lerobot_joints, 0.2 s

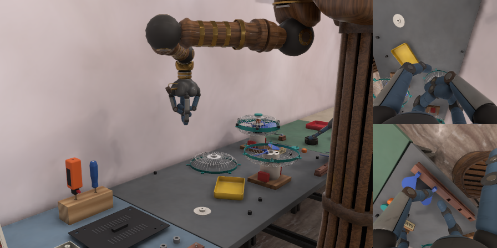R joints 74 96 -147 135 38 -45 -27, 366 -381 85, 12 4 -99, -32 95 0, 24, tips 0 -22 179, 146 0 157, 0 22 179, -144 0 160. L joints 83 92 -101 126 86 -79 -67, 501 435 300, 0 0 -100, 33 94 -1, 0, tips 0 -20 148, 25 0 179, 0 24 109, -25 0 179. Torso joints 474. Base. Camera -850 1142 653, 86 -45 -24, -47 -88 0
{"right_j1.pos": 73.5, "right_j2.pos": 95.6, "right_j3.pos": -146.9, "right_j4.pos": 134.7, "right_j5.pos": 38.0, "right_j6.pos": -44.9, "right_j7.pos": -27.5, "right_grip.pos": 12, "right_thumb_x.pos": 0.0, "right_thumb_y.pos": -21.7, "right_thumb_z.pos": 179.0, "right_index_x.pos": 146.3, "right_index_y.pos": 0.1, "right_index_z.pos": 157.3, "right_middle_x.pos": 0.0, "right_middle_y.pos": 21.8, "right_middle_z.pos": 178.7, "right_ring_x.pos": -143.7, "right_ring_y.pos": -0.1, "right_ring_z.pos": 159.7, "left_j1.pos": 83.4, "left_j2.pos": 92.4, "left_j3.pos": -101.3, "left_j4.pos": 125.6, "left_j5.pos": 85.6, "left_j6.pos": -79.2, "left_j7.pos": -67.1, "left_grip.pos": 0, "left_thumb_x.pos": 0.0, "left_thumb_y.pos": -20.1, "left_thumb_z.pos": 147.9, "left_index_x.pos": 24.8, "left_index_y.pos": 0.1, "left_index_z.pos": 178.9, "left_middle_x.pos": 0.3, "left_middle_y.pos": 23.7, "left_middle_z.pos": 109.2, "left_ring_x.pos": -24.8, "left_ring_y.pos": 0.0, "left_ring_z.pos": 179.2, "t1.pos": 474.3, "forward.pos": 0.0, "left.pos": 0.0, "turn_left.pos": 0.0}

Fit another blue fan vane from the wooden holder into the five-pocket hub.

{"right_j1.pos": 75.1, "right_j2.pos": 94.2, "right_j3.pos": -146.4, "right_j4.pos": 133.5, "right_j5.pos": 38.7, "right_j6.pos": -45.7, "right_j7.pos": -31.1, "right_grip.pos": 12, "right_thumb_x.pos": 0.0, "right_thumb_y.pos": -21.7, "right_thumb_z.pos": 179.0, "right_index_x.pos": 146.3, "right_index_y.pos": 0.1, "right_index_z.pos": 157.4, "right_middle_x.pos": 0.5, "right_middle_y.pos": 21.8, "right_middle_z.pos": 178.5, "right_ring_x.pos": -146.9, "right_ring_y.pos": -0.1, "right_ring_z.pos": 156.5, "left_j1.pos": 83.3, "left_j2.pos": 92.5, "left_j3.pos": -101.3, "left_j4.pos": 125.4, "left_j5.pos": 85.7, "left_j6.pos": -79.3, "left_j7.pos": -67.1, "left_grip.pos": 0, "left_thumb_x.pos": 0.0, "left_thumb_y.pos": -30.4, "left_thumb_z.pos": 133.3, "left_index_x.pos": 25.8, "left_index_y.pos": -0.5, "left_index_z.pos": 179.3, "left_middle_x.pos": 0.2, "left_middle_y.pos": 25.7, "left_middle_z.pos": 113.1, "left_ring_x.pos": -25.2, "left_ring_y.pos": 0.0, "left_ring_z.pos": 179.3, "t1.pos": 472.9, "forward.pos": 0.1, "left.pos": 0.0, "turn_left.pos": 0.0}
